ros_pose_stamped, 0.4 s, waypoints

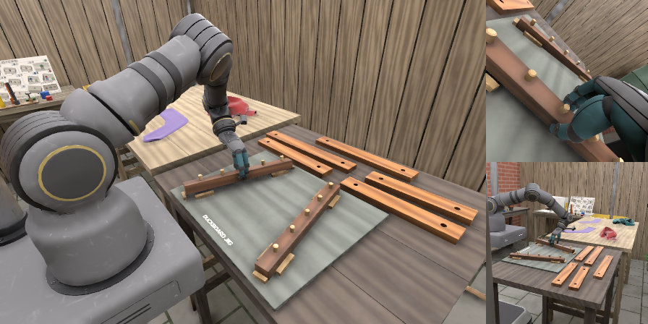R 416 143 39, -7 -21 -98, -23 -95 22, 26, tips 13 20 104, 17 58 105, 3 59 105. Base. Camera 81 -361 419, 49 72 -50, 80 -59 -6
pose: {position: {x: 0.4158, y: 0.1426, z: 0.0386}, orientation: {x: 0.987, y: -0.118, z: -0.024, w: 0.107}}
gripper: {position: 0.0256}
thumb: {thumb_x: 0.0125, thumb_y: 0.0205, thumb_z: 0.1045}
index: {index_x: 0.0173, index_y: 0.0584, index_z: 0.1053}
middle: {middle_x: 0.0034, middle_y: 0.0591, middle_z: 0.1049}
base: {forward: 0.0000, left: 0.0000, turn_left: 0.000}

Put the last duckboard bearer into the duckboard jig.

pose: {position: {x: 0.4187, y: 0.1464, z: 0.0330}, orientation: {x: 0.988, y: -0.120, z: -0.006, w: 0.098}}
gripper: {position: 0.0110}
thumb: {thumb_x: 0.0135, thumb_y: 0.0319, thumb_z: 0.1013}
index: {index_x: 0.0178, index_y: 0.0506, index_z: 0.1041}
middle: {middle_x: 0.0035, middle_y: 0.0555, middle_z: 0.1038}
base: {forward: 0.0002, left: 0.0000, turn_left: 0.000}
